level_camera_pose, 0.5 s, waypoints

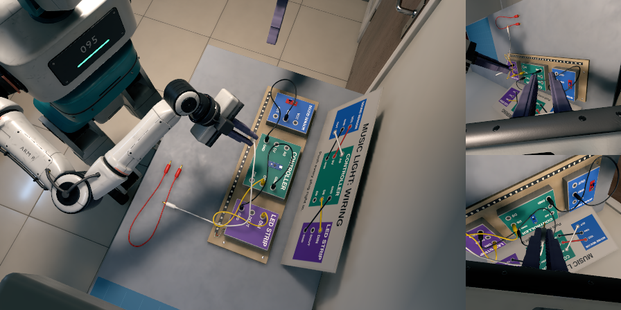R 60 890 381, 60 80 -1, 61 -45 65, 10. L 121 825 648, -21 74 -63, 20 67 72, 23. Camera 1071, 2 94 35, 100 -2 0
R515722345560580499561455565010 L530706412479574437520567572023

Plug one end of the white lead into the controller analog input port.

R534731353567571477539493592000 L530706412479574436520567572023
